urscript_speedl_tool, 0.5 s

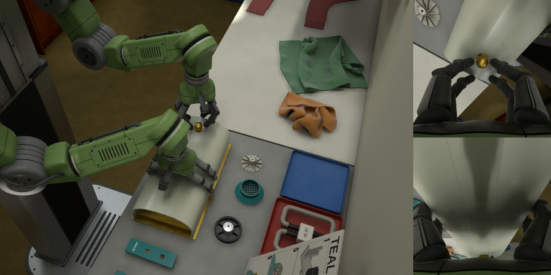R -51 879 597, 8 97 22, -95 0 32, 126, tips 19 -85 139, 18 84 139, -18 82 141, -18 -83 140. L -14 817 739, 0 100 -1, -97 0 -23, 28, tips 18 22 147, 18 -22 147, -18 -21 146, -18 21 146. Base. Camera 1704, 1 77 64, 100 -2 0

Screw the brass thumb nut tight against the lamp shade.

speedl(in_tool([0.000, 0.000, 0.000, 0.00, 0.00, 0.00]), a=5) # right
rq_move(0) # right
set_thumb([0.000, 0.000, 0.000]) # right
set_index([0.000, 0.000, 0.000]) # right
set_middle([0.000, 0.000, 0.000]) # right
set_ring([0.000, 0.000, 0.000]) # right
speedl(in_tool([0.000, -0.001, 0.000, 0.00, 0.00, -0.03]), a=5) # left
rq_move(216) # left
set_thumb([0.000, -0.012, 0.000]) # left
set_index([0.000, 0.012, 0.000]) # left
set_middle([0.000, 0.009, 0.002]) # left
set_ring([0.000, -0.009, 0.002]) # left
set_base([0.000, 0.000, 0.000])
